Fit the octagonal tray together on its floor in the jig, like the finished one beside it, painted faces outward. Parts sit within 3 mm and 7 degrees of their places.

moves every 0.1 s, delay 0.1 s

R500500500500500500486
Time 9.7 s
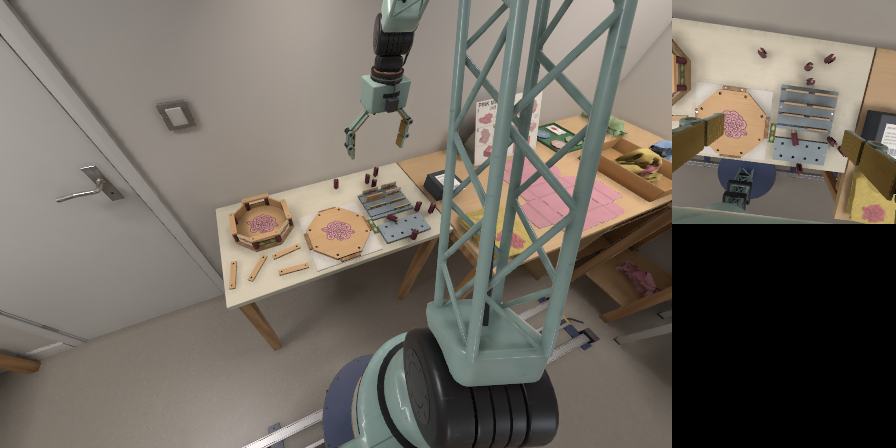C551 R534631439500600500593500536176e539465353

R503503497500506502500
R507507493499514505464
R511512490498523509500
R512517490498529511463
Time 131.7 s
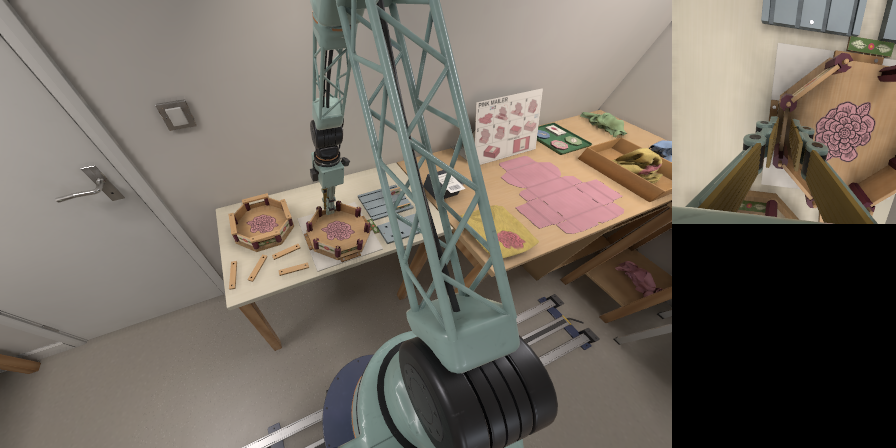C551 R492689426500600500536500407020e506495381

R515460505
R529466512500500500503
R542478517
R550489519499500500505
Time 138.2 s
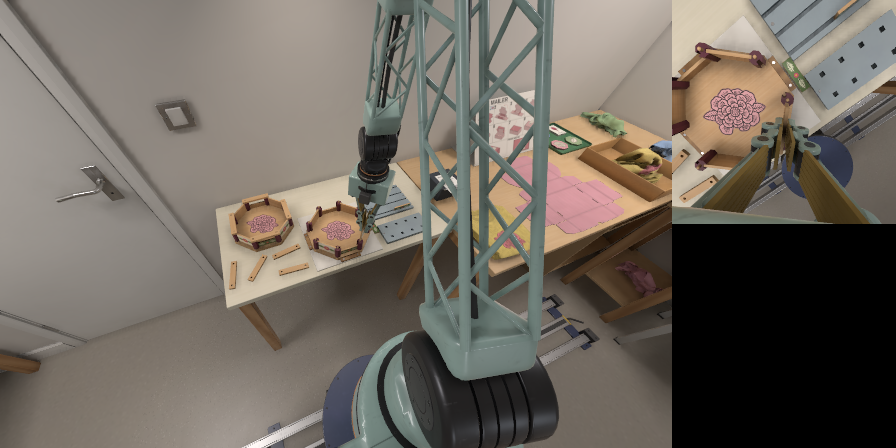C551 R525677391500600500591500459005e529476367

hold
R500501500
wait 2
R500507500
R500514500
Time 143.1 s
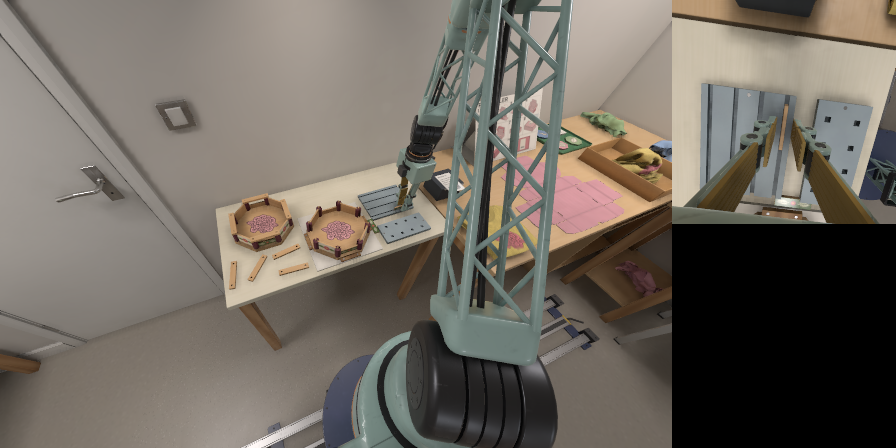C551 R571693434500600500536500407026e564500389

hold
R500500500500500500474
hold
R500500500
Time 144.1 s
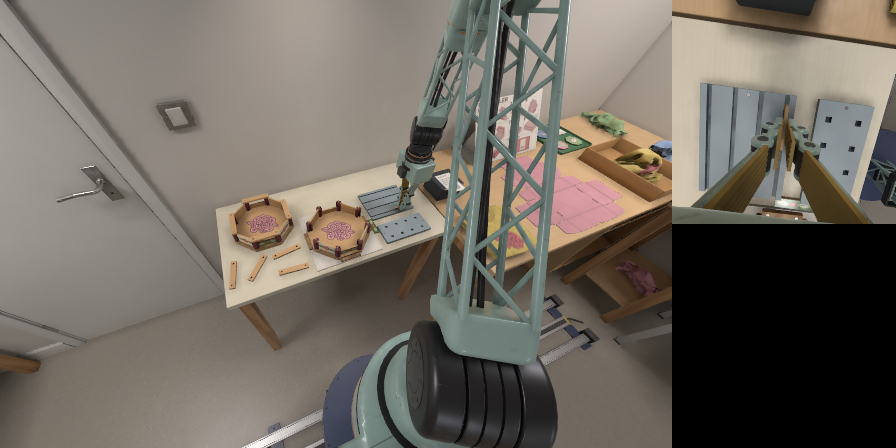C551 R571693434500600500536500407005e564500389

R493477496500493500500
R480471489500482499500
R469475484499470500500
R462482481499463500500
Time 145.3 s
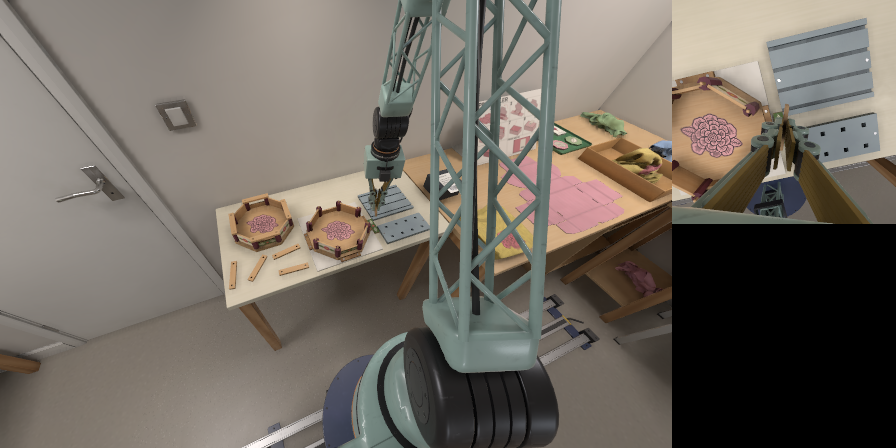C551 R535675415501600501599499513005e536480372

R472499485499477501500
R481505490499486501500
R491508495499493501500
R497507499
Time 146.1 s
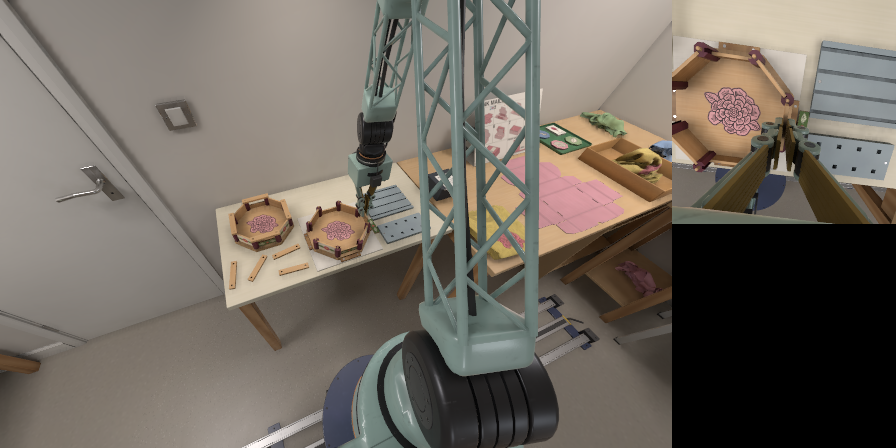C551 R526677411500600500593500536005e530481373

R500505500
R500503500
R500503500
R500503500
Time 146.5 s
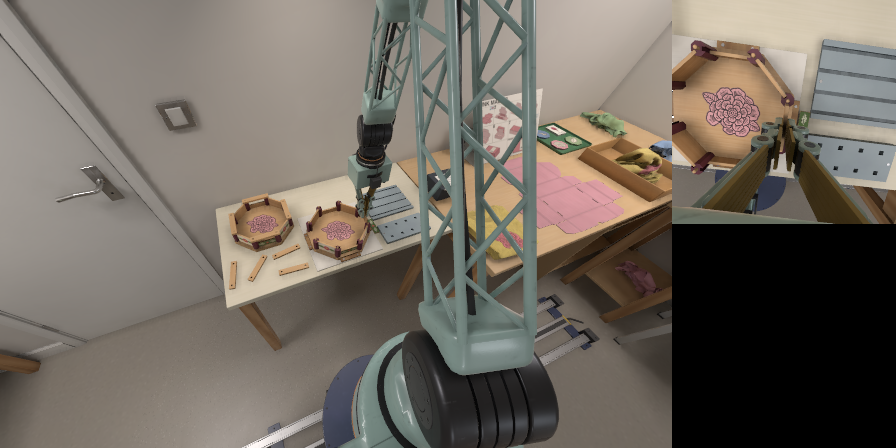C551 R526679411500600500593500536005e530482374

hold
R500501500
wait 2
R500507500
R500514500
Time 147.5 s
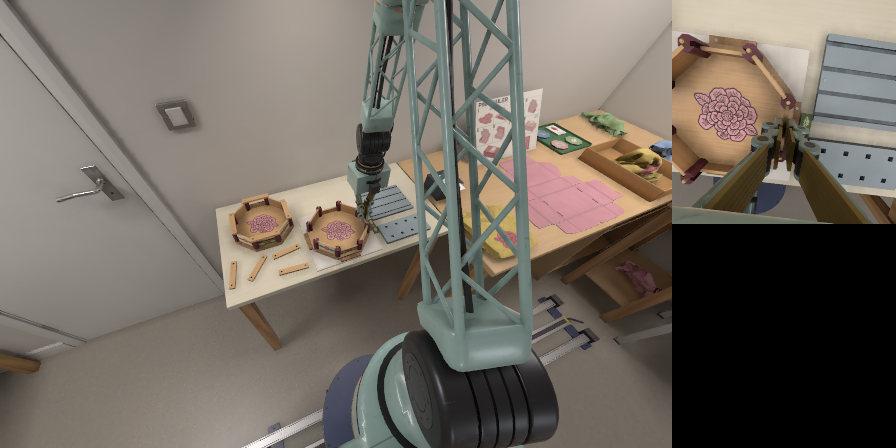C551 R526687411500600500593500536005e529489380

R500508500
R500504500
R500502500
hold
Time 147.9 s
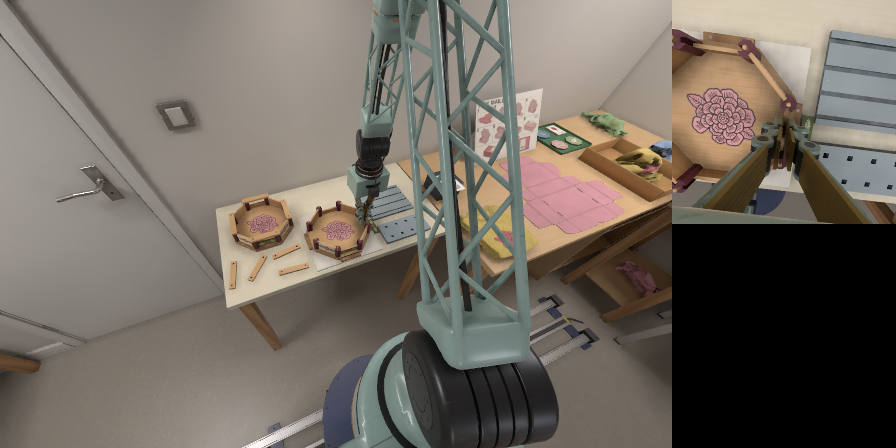C551 R526689411500600500593500536005e529490382

hold
R500502500500500500514
hold
hold
hold
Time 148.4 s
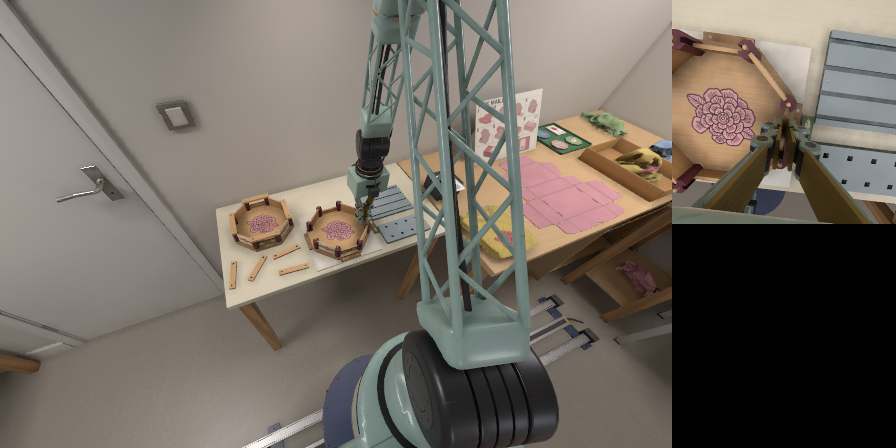C551 R526690411500600500593500536018e529491382

hold
hold
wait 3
R500485500
R500471500500501501514
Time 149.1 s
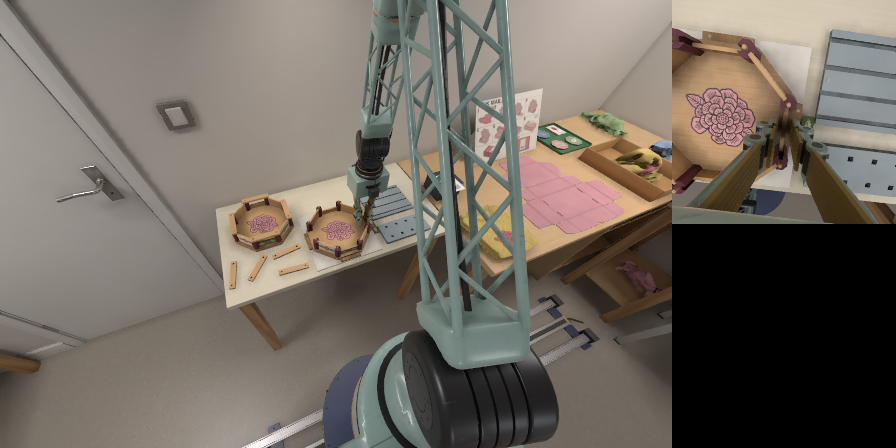C551 R526688410500600500593500536020e529490380

R502463499498507501500
R505469500496515502532
R508478501494522503500
R512484500492526504527
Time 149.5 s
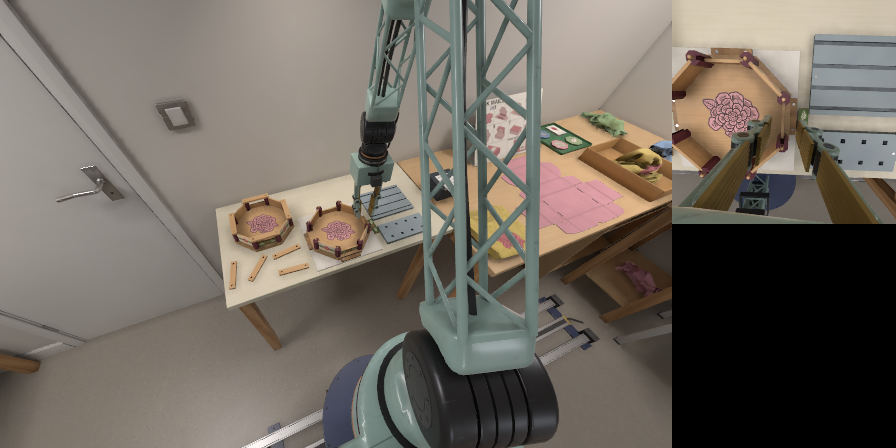C551 R528675411497600497598503518052e534480372

R514495500490528505500
R515501500488529507526
R515506499488529507500
R513509500487529508510
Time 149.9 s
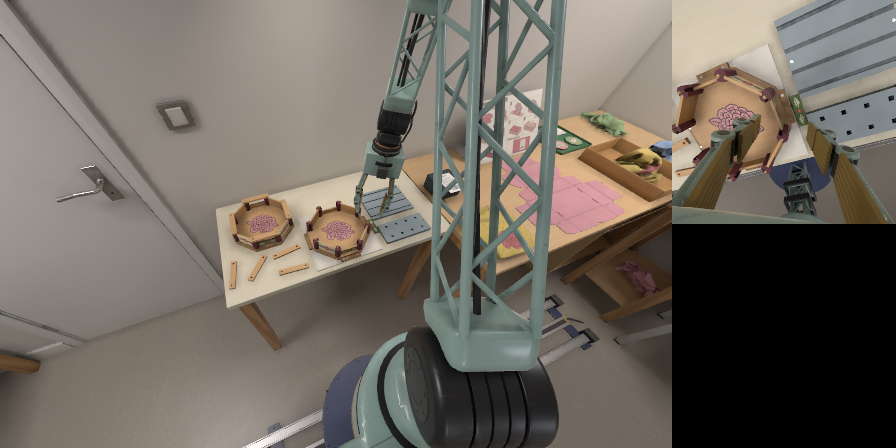C551 R533674410486598485597511477087e545483376

R510511500487529508500
R509513500486528509500
R507514499485527510500
R505515500485527511500
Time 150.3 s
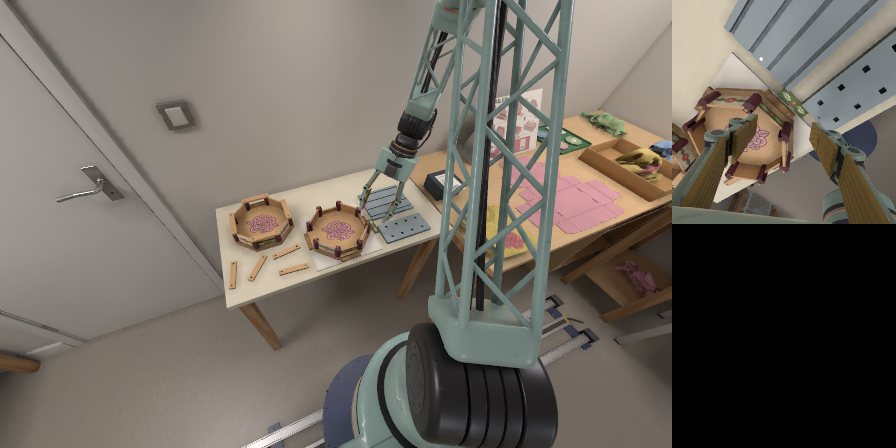C551 R537679411467591475578512438089e559494385

R504517501485527512500
R502516500486526512500
R502516500487522511500
R501515499488518510500
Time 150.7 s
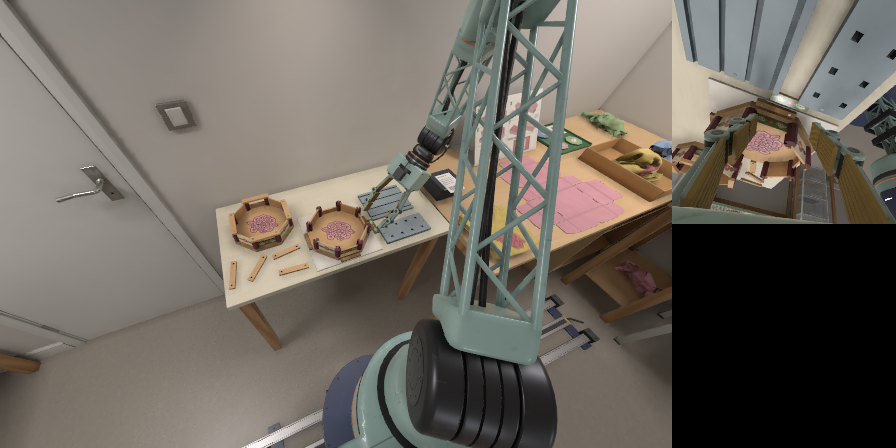C551 R538686411445579473550506413089e575508393

R500513500491514508500
R500510500494511506500
R500505499497506504500
hold
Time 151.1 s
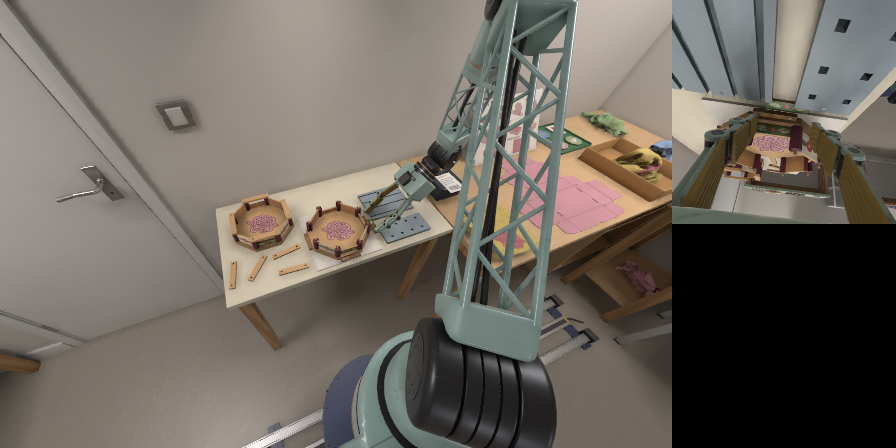C551 R538690411434571475535500406089e584518397

hold
R499499500500500499500
hold
hold
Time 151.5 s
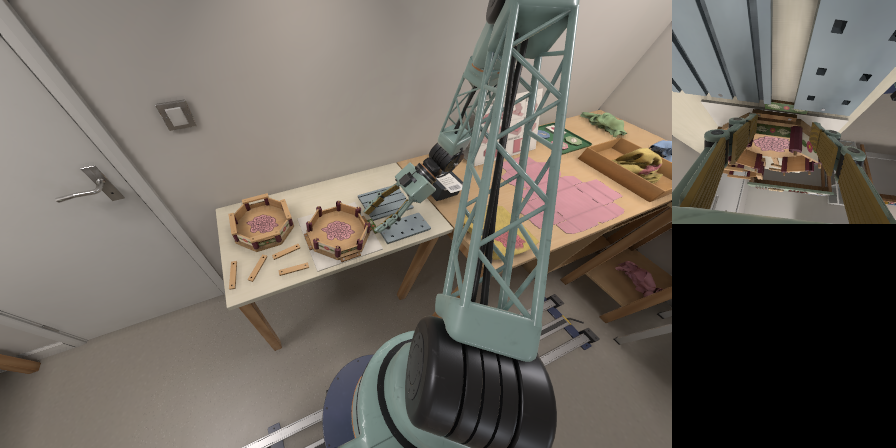C551 R538690411434571475535500406088e584517397

R500508500
R499515500
R499517500
R499512500
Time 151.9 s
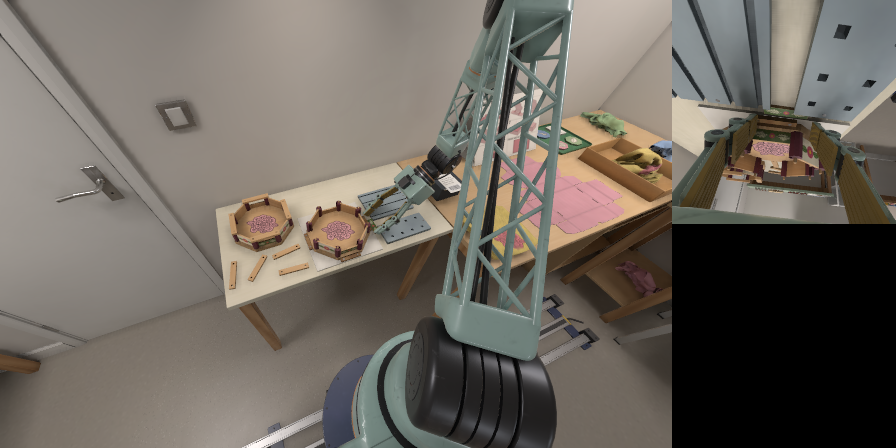C551 R538694411434571475535500406088e584521399

R500506500
hold
R500501499500500500460
R499500500500500500460
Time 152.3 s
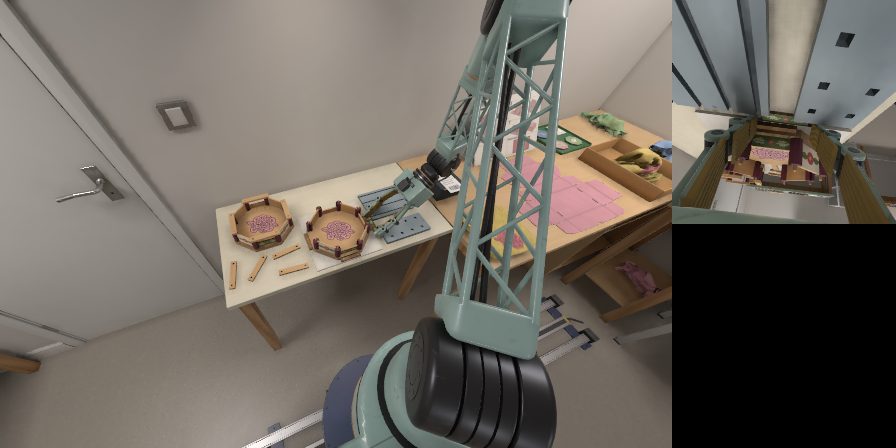C551 R538696411433570476535500406089e585523399

R499500500500500500460
hold
hold
R500501499499500500460
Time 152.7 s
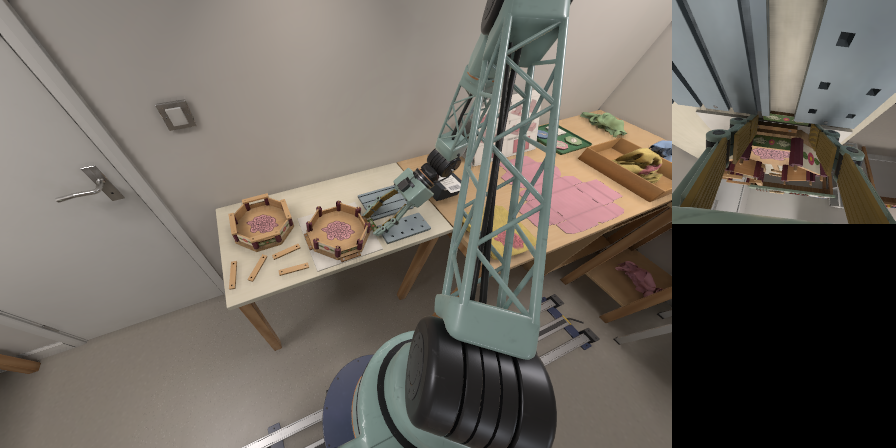C551 R538695411433571476534501406074e585522399

R499501498499500500460
R499501499500499499490
R499501499500499499490
R499501499499499500490
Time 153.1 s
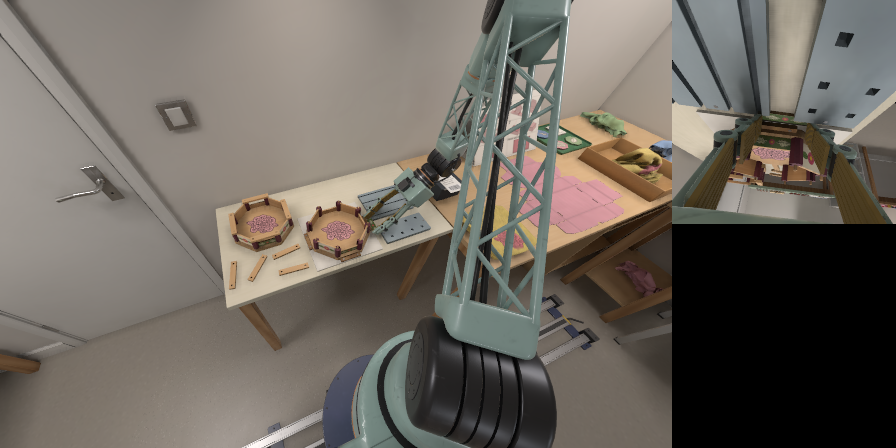C551 R538695411434571476534501406073e585522399

hold
hold
R499501499500500499500
hold
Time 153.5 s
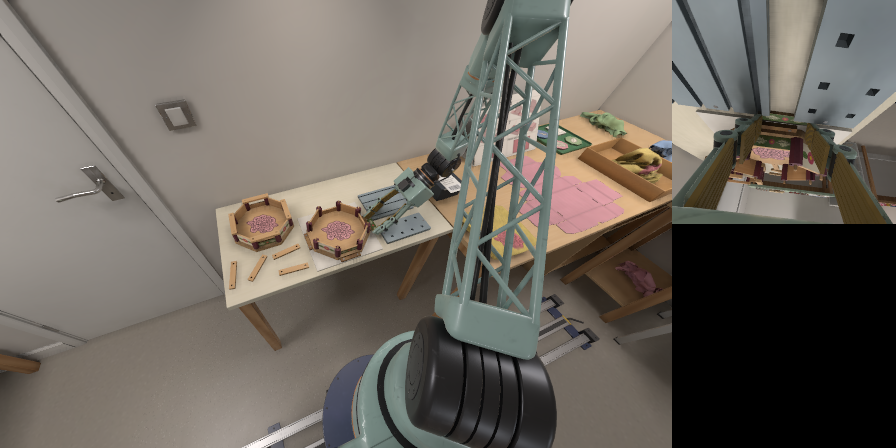C551 R538695411433571476534501406073e585522399

hold
R499490499501496500500
R498477498503492499500
R497467498506484497500
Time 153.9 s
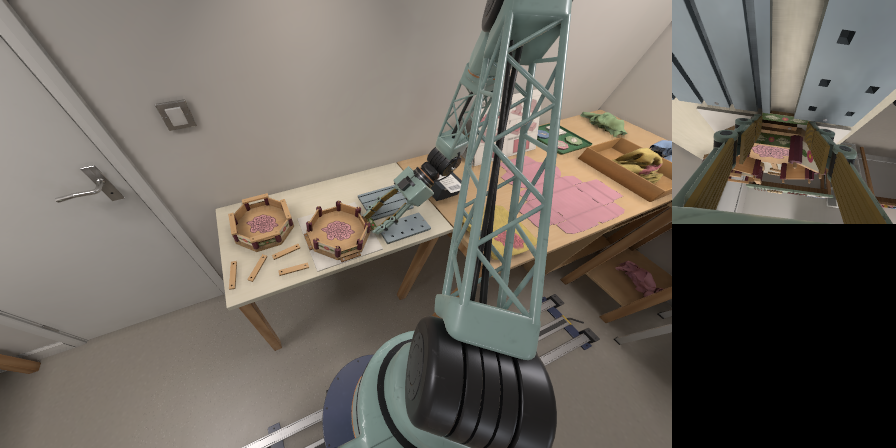C551 R538691410435571475539503408073e583518397

R496465497508476496500
R493466496508471496500
R489469494508469496500
R485475493506468496500
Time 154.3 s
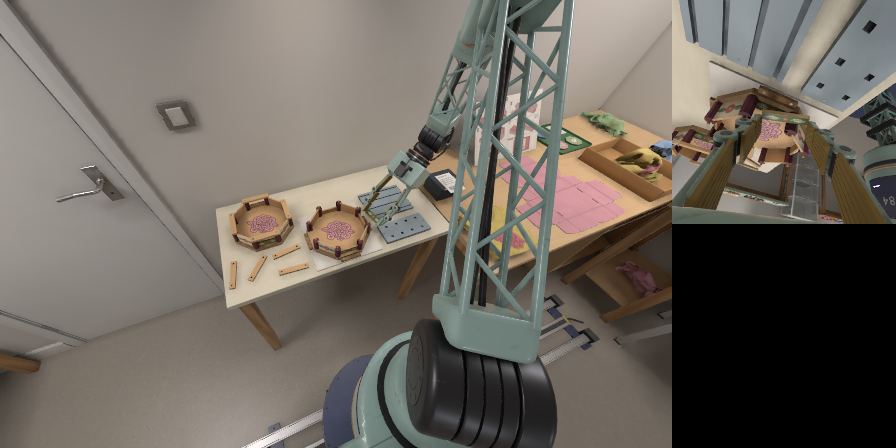C551 R535677409450579464569511428073e568504391

R483479492505467496500
R480485490503466496500
R478489488502466496500
R476495488501466495500
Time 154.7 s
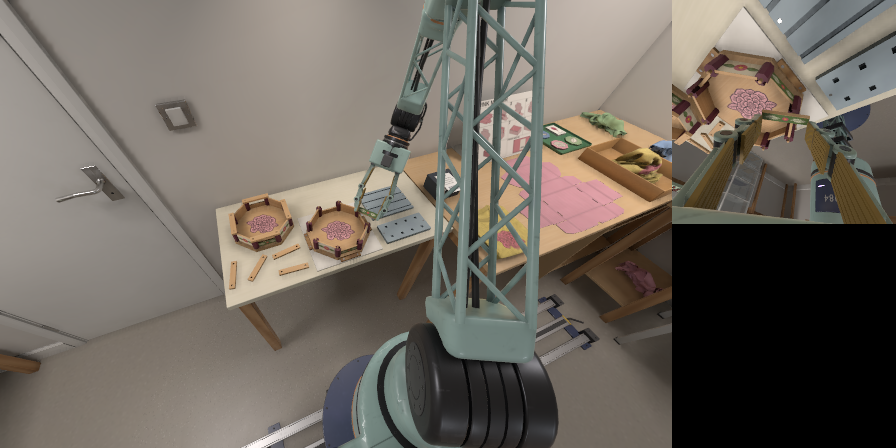C551 R526670404478584450596509474073e547497388

R476498488500465495500
R476502488499465495500
R476506488498465495500
R477510488497465495500
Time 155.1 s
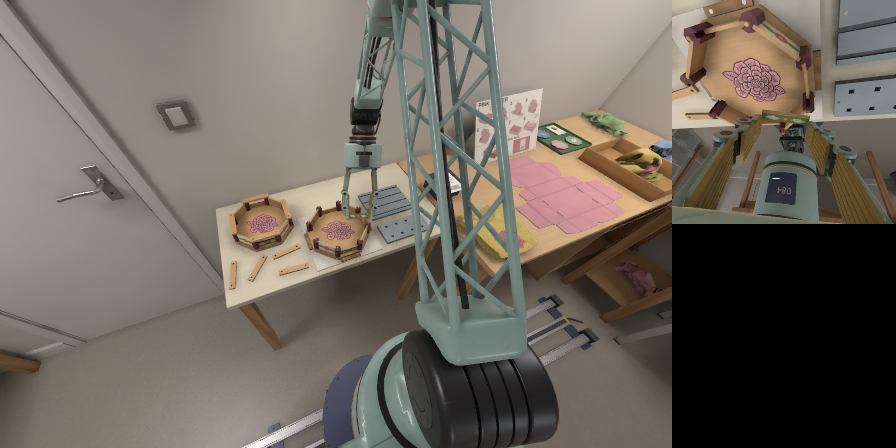C551 R518671400506584446599504516073e523498387

R478515489496465494500
R482522491494467494500
R486526493494469494500
R491527496494474494500
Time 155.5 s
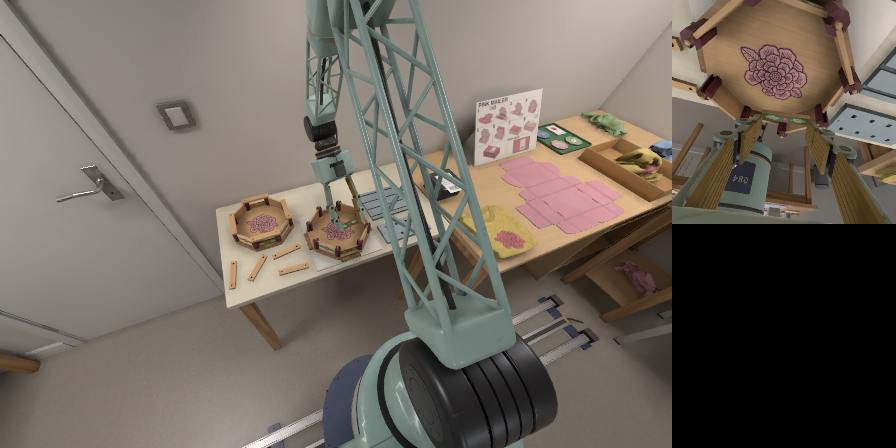C551 R510679396538578450580500560073e497508388

R494525497495479495500
R498522499496486497500
R499517499498491498500
R500509500
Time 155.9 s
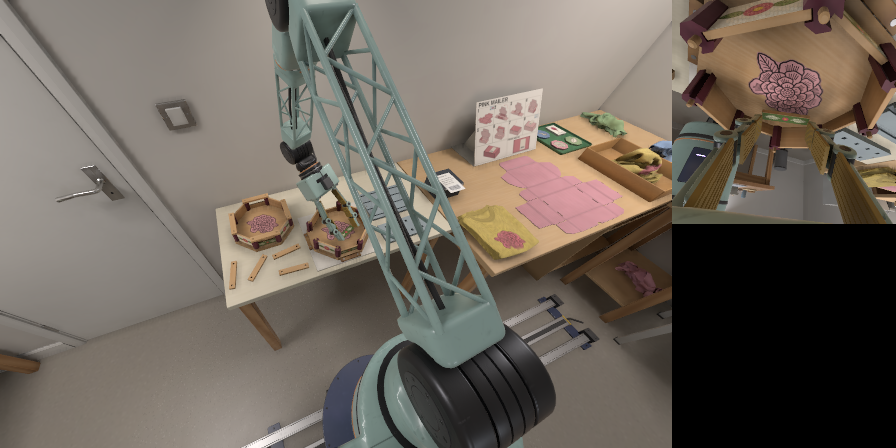C551 R509688395553572455565500576073e484519390

hold
hold
R500502500499500500500
R499504500
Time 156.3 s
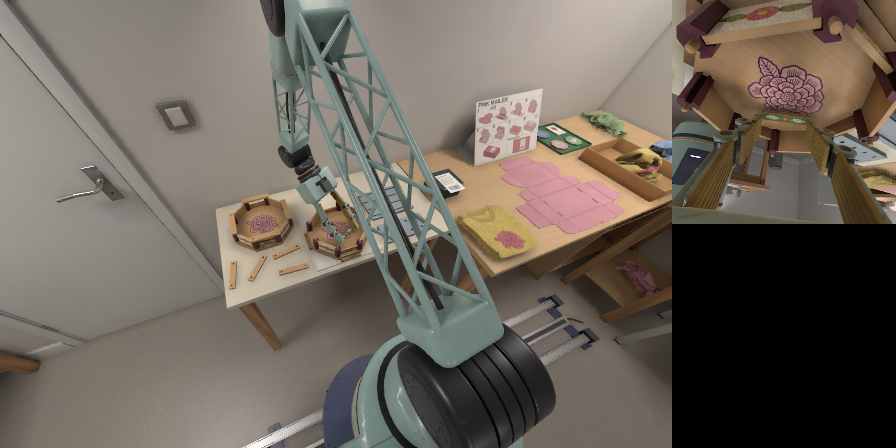C551 R509689396553572456564500577073e484519390

R499505500498500499500
R500503500
hold
hold
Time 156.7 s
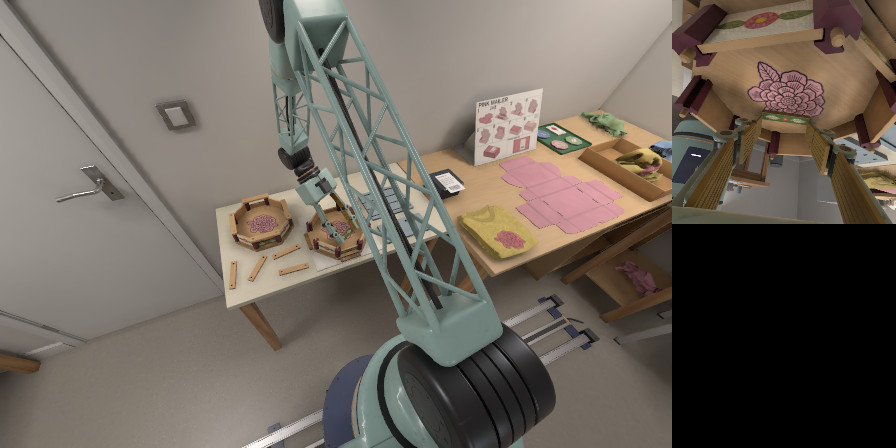C551 R509690396554571454564501577073e483522392

R500500500
hold
R500500500500500500515
hold
hold
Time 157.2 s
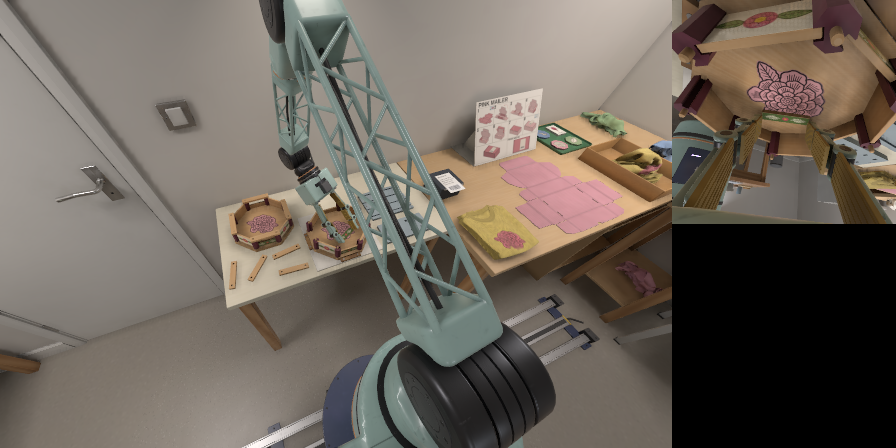C551 R509690396554571455564501577075e483522392

hold
hold
hold
R498493501497500496497
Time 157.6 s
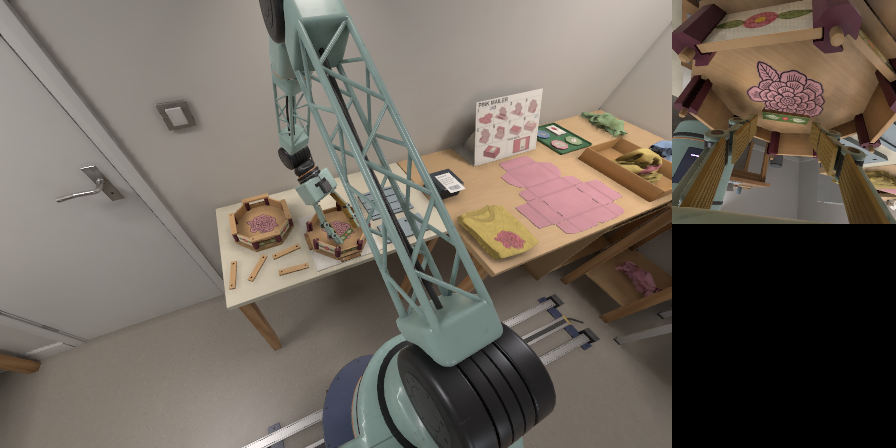C551 R509690396554571455564501577089e483522392

R496486503494499492500
R493486505493499490500
R492492506493499489500
R494501505493500490500
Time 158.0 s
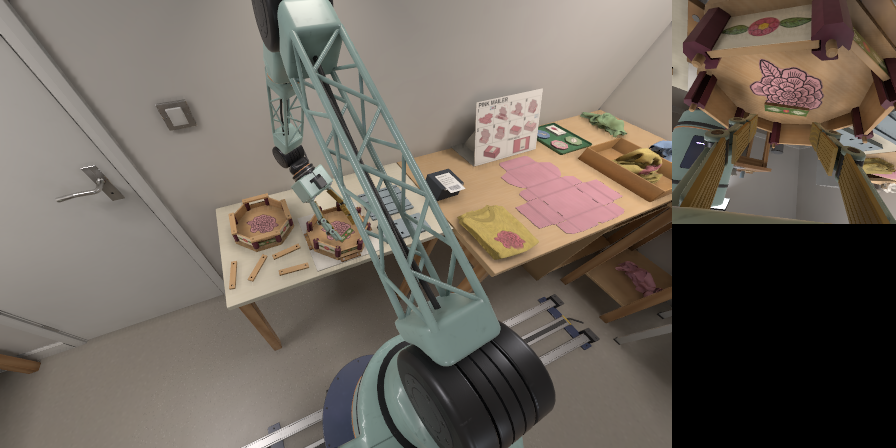C551 R506685397561561450563500577089e478528393

R496506503493500492500
R500506500
hold
hold
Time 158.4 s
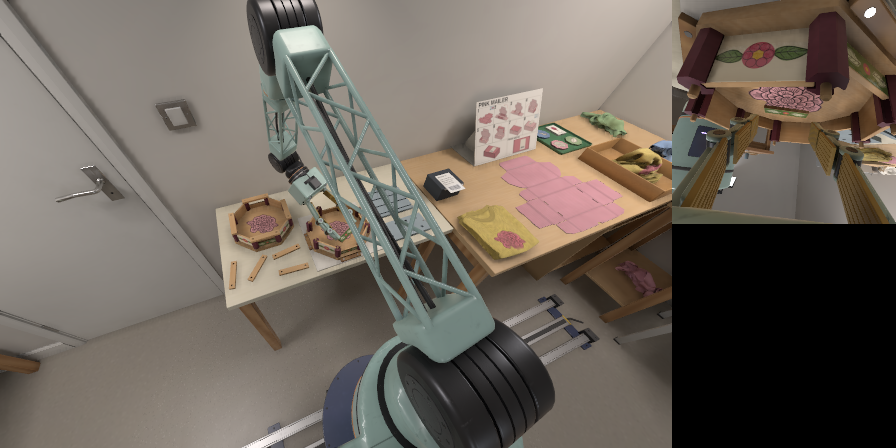C551 R505687398565553446563500577086e475537396

hold
hold
hold
R500505501500500500496
R500510501
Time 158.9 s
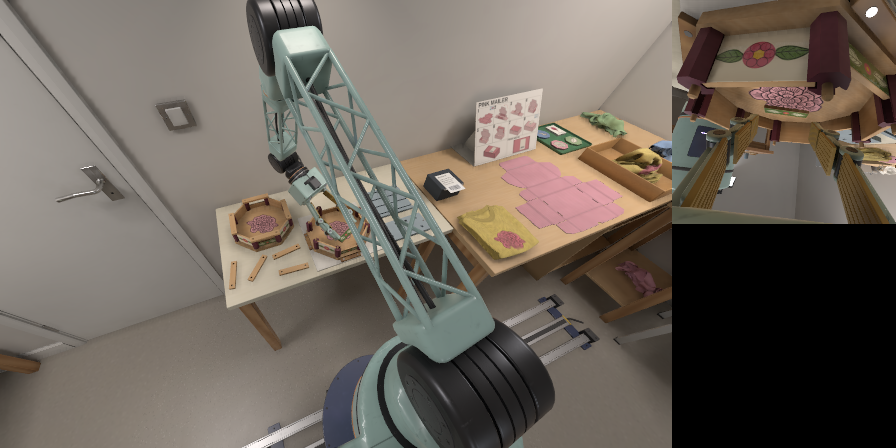C551 R505687398565553446563500577086e475537396

R500512501
R500509500
hold
hold
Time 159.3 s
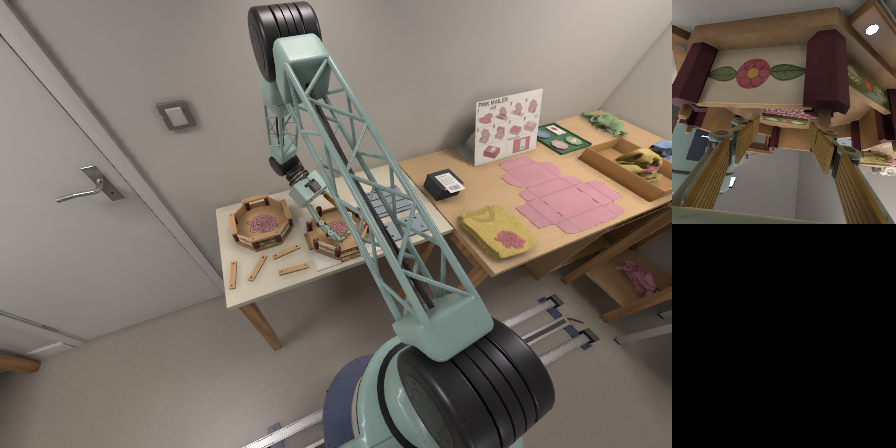C551 R506691398565553446563500577082e474541397

R500500500500500500500
R500500500500500500460
R500500500500500500460
R500500500500500500460
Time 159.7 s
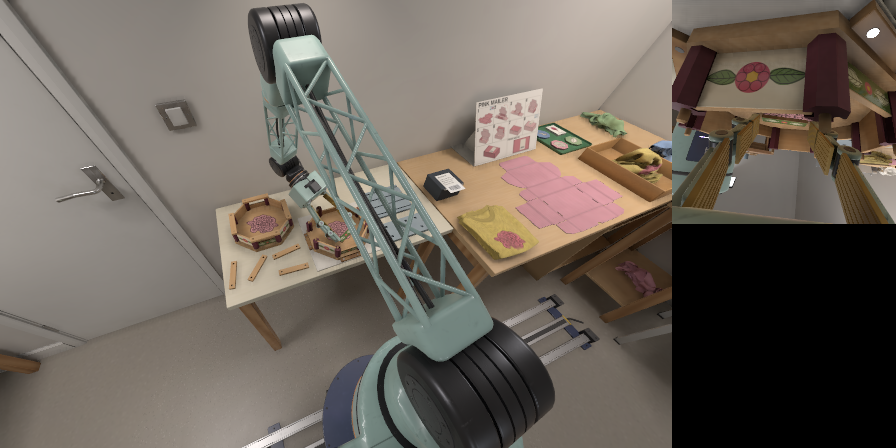C551 R505691398566553446563500577082e474541397

R500500500500500500460
R500500500500500500490
R500500500500500500490
R500500500500500500490
hold
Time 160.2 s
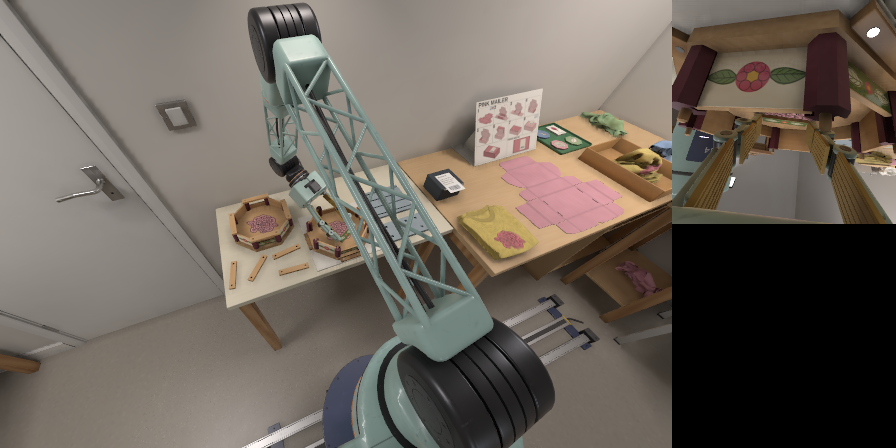C551 R505691398566553446563500577073e474541397

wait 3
R500493500504503498500
R500486500508506496500
R499484500515511493500
R499489501520516489500
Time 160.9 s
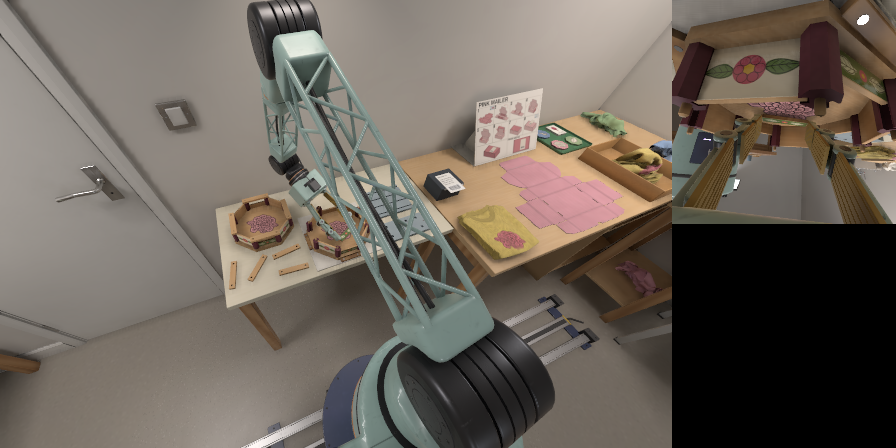C551 R505688398565555447567492573073e476535395

R499491501523519487500
R498492502523520487500
R498492502523520488500
R497494502523520488500
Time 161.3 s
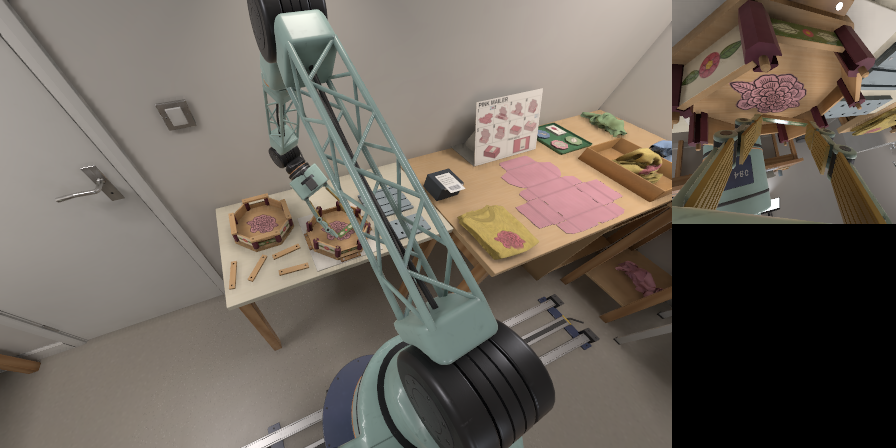C551 R505684399561561449580455540073e478527392

R497494502523521488500
R496494503524521488500
R497495503523522488500
R496496504523522489500
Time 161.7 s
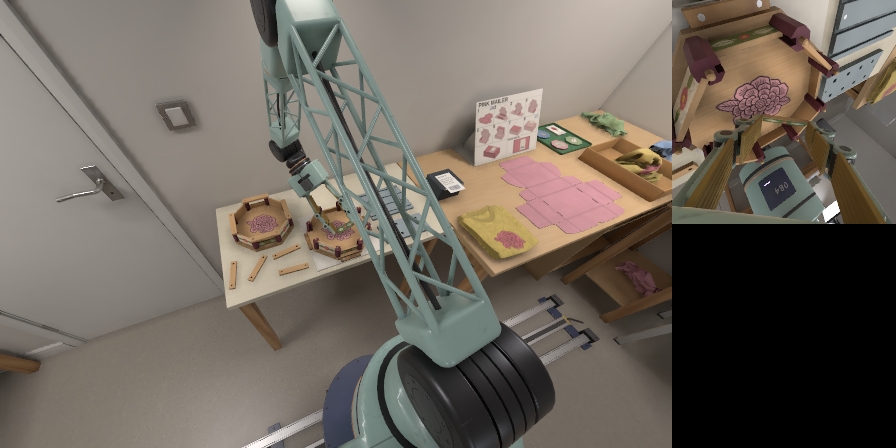C551 R504682400558567453577436503073e480520389

R495498505522523490500
R495498504521523490500
R495499504521524490500
R495499504521524490500
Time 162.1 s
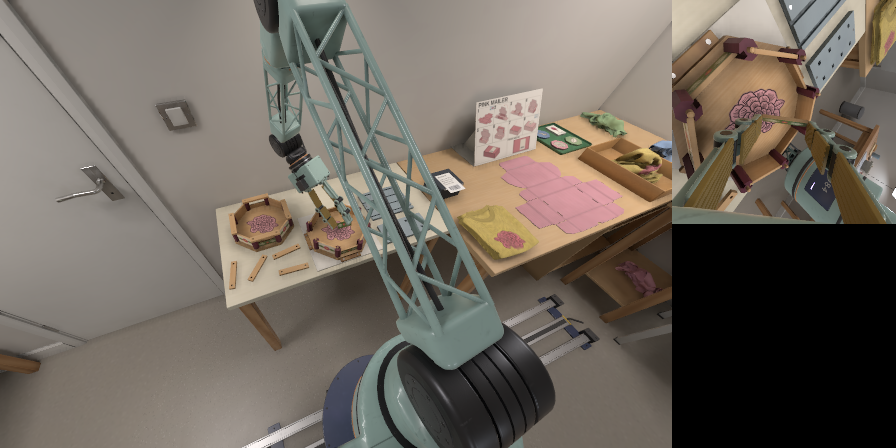C551 R501680402553573456556432454073e482516387

R495501504521525490500
R494501504520525490500
R494502504520525490500
R495503504520526490500
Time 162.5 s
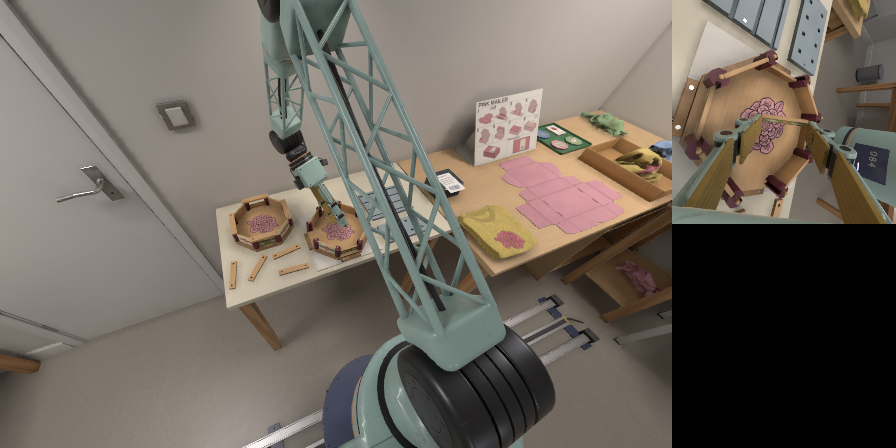C551 R499681403550577460528442424073e483512385

R496504503520527491500
R497505503519526492500
R497506503518527492500
R497507503517527491500
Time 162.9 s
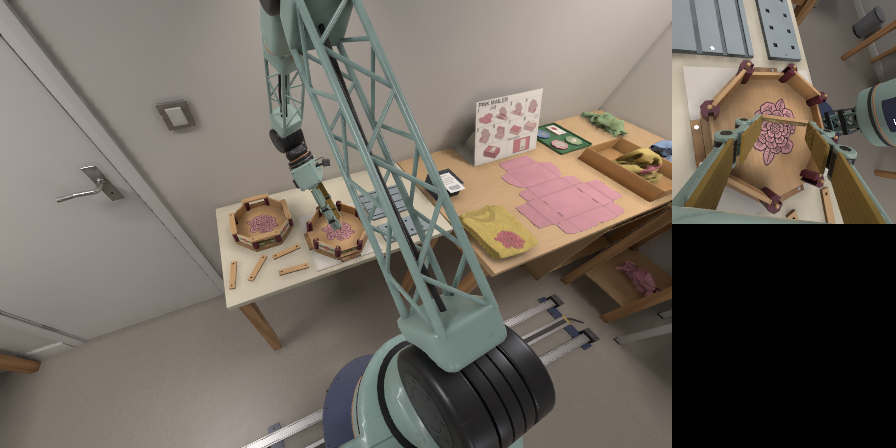C551 R498683404546581464489465407073e484510385

R498507502516527491500
R498508501515525492500
R499508501514522494500
R499507501511519495500
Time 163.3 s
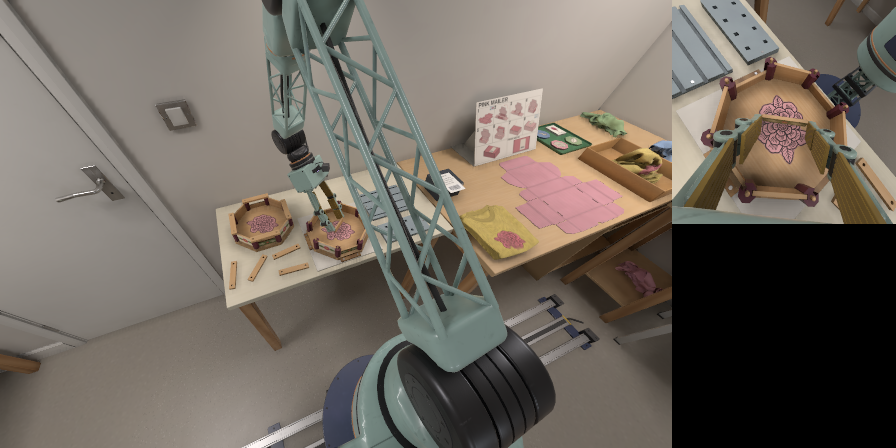C551 R497686405542584466448491415073e485511385

R500506500508514496500
R500507500505509498500
R500505500502504499500
hold
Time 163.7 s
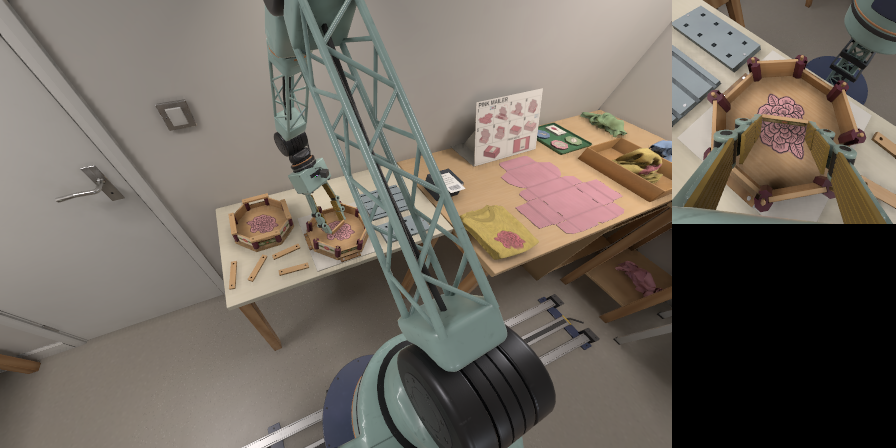C551 R497689405541585466436500423073e485512386

hold
hold
R500502500501500502500
R500503500502500503500
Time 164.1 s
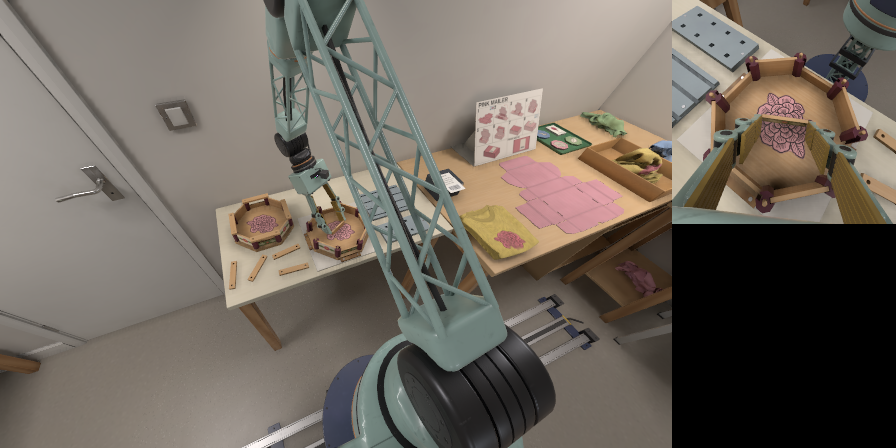C551 R497689405540585467436500423073e485511386

R500504500
R500503500
hold
hold
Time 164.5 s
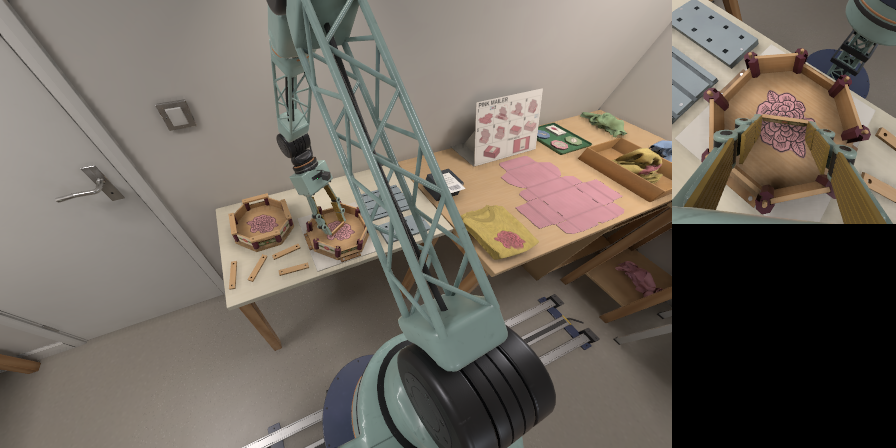C551 R497690405539586468436500423073e486511386

R500500499500500500515
hold
R500500500
hold
hold
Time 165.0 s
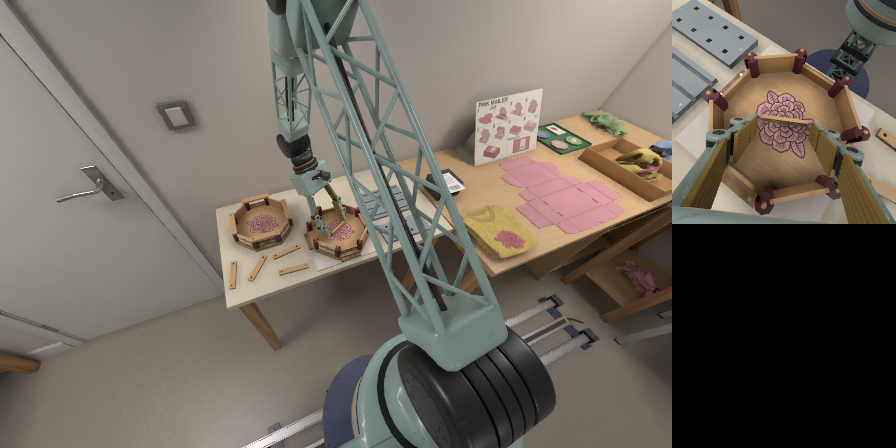C551 R497690405539586468436500423089e486511386

hold
hold
hold
hold
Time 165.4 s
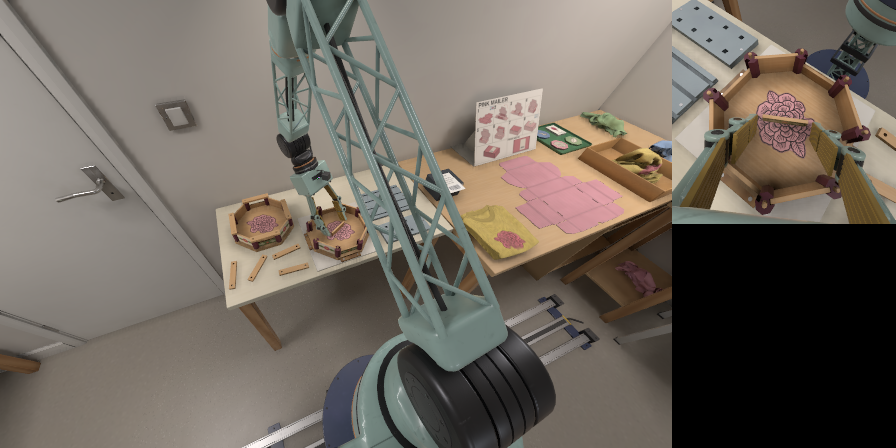C551 R497690405539586468436500423089e486511386

hold
R500490500500497503495
R500482499499493506477
R501481499498485512500
R501489499496478517462
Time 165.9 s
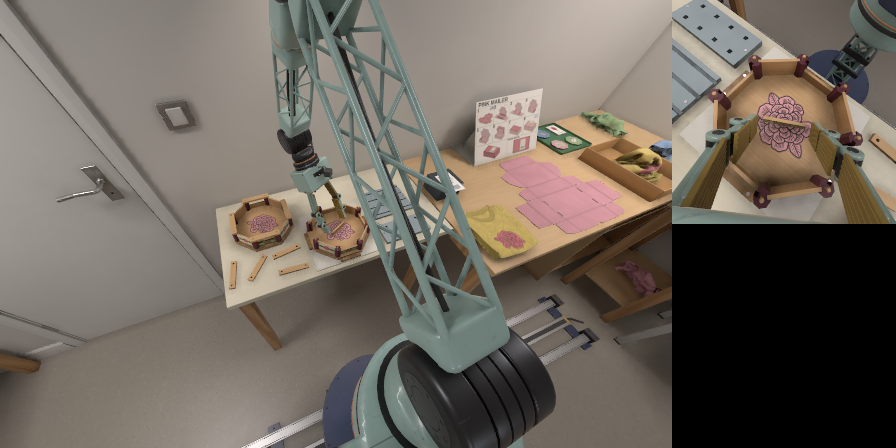C551 R497685405535589471445494417074e489504382

R503493499496474519500
R503494498498473519471
R503495498499473517500
R503495497500472516486
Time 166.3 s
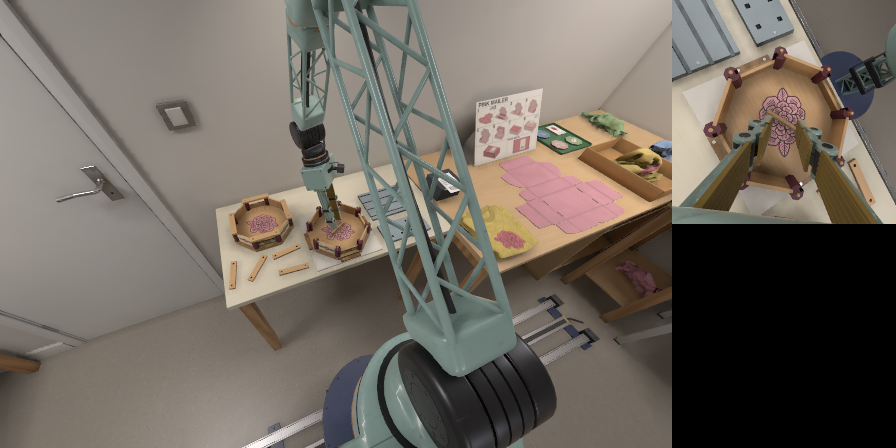C551 R498683404521595478484481403031e498494378

R504497497501471515500
R504497497502471514500
R504497497503471512500
R504498497504471510500
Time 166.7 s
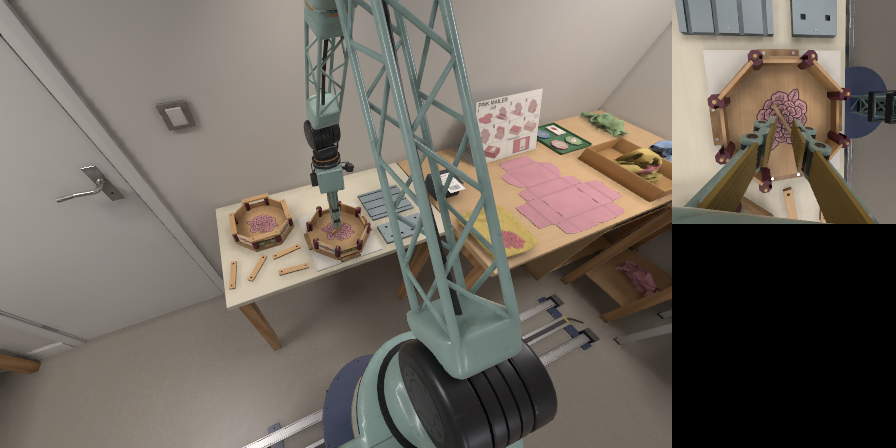C551 R499681403509599487528485405026e505488374

R504500496505471509500
R504502497505472507500
R504502498504475505500
R502503498504479504500
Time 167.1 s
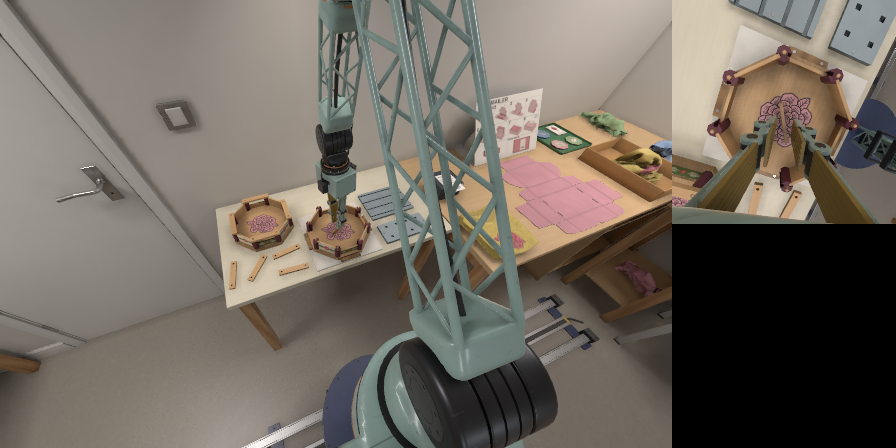C551 R501682402502600497566497425026e509484372

R501504499503483503500
R500504499502488501500
R499502501501494500500
R500501500
